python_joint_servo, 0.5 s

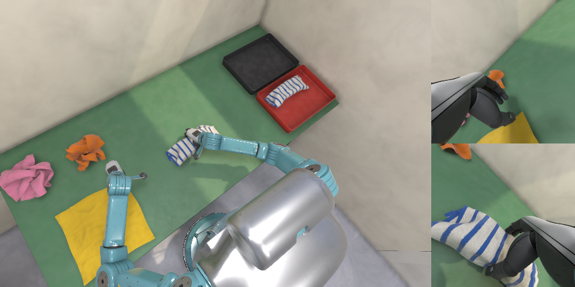R joints 35 23 -49 95 9 -73 49, 517 -129 829, 0 0 -100, 100 0 0, 67, tips 15 5 125, 21 86 125, 4 87 125. L joints 40 35 -40 99 25 -75 39, 552 226 902, 0 0 -100, -100 0 0, 30, tips 15 -24 124, 21 -69 126, 4 -70 125. Torso joints 348. Base. Camera 163 191 1939, 23 -34 -91, -62 -77 13
right.servo_j([0.604, 0.394, -0.849, 1.666, 0.155, -1.282, 0.863])
right.gripper.move(0.067)
right.move_thumb(0.015, 0.005, 0.125)
right.move_index(0.021, 0.086, 0.125)
right.move_middle(0.004, 0.087, 0.125)
left.servo_j([0.703, 0.603, -0.693, 1.725, 0.440, -1.308, 0.676])
left.gripper.move(0.030)
left.move_thumb(0.015, -0.024, 0.124)
left.move_index(0.021, -0.069, 0.126)
left.move_middle(0.004, -0.070, 0.125)
torso.move(0.348)
base.move(0.000, 0.000, 0.000)

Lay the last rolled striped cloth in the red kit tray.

right.servo_j([0.689, 0.347, -0.842, 1.504, 0.198, -1.215, 0.811])
right.gripper.move(0.052)
right.move_thumb(0.017, 0.037, 0.120)
right.move_index(0.020, 0.065, 0.124)
right.move_middle(0.004, 0.077, 0.124)
left.servo_j([0.703, 0.603, -0.693, 1.727, 0.440, -1.309, 0.676])
left.move_thumb(0.015, -0.025, 0.124)
